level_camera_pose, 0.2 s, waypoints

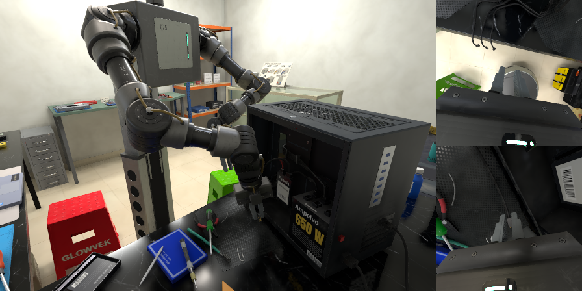R 119 470 603, 22 97 8, 97 -22 7, 12. L 37 471 937, 24 93 -28, -77 0 -64, 20. Base. Camera 1321, -1 36 93, 100 2 0
R530617401522597508597478507012 L509618484524593472423500436020 B500500500

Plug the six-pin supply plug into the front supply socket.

R529610398532591525595470488000 L510618484523593472423500436020
